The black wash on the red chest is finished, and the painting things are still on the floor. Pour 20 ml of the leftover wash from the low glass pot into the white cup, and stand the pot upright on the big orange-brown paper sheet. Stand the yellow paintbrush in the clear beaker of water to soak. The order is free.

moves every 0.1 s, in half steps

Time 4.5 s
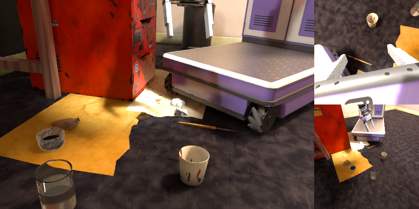C524 R526526433510589456403498475110e582475520

R500498500
R500502500
R500512500e500516500
R500520500e500526500
R500516500e500520500
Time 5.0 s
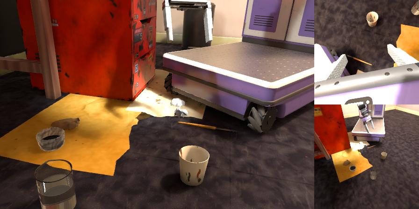C524 R526530433510589456403498475110e582478520

hold
hold
hold
hold
R490504496500504500500
R479510491500508500500
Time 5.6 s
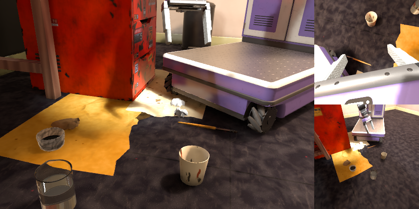C524 R525531432509589455403498477110e582479520

R462522484500516498500
R443534478500524498500
R426542472502530498500
R414548466500534498500
R411550463500536498500
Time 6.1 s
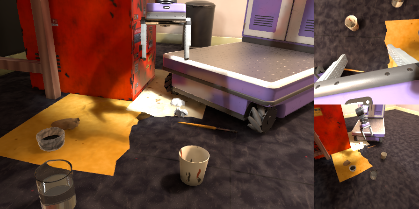C524 R506542424500589455400501502110e576485507

R410550465500538498500
R410550465498538498500
R409552465496536497500
R409552463496536497500
R409550465496538499500
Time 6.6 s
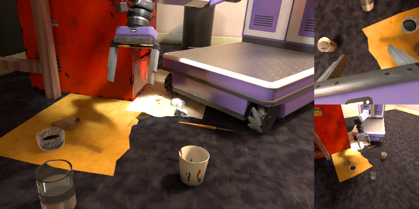C524 R481557414487588455407505536110e565490489

R409550465494538499500
R410550465494536499500
R410550465492536499500
R409550465492536499500
R409550465492536499500
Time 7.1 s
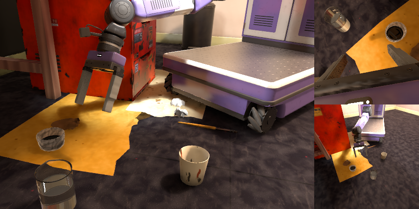C524 R456572403474586455425511565110e549489472

R412548467490536498500
R422542471490532498500
R435534475492526501500
R456524483496518501500
R473514492498512500500
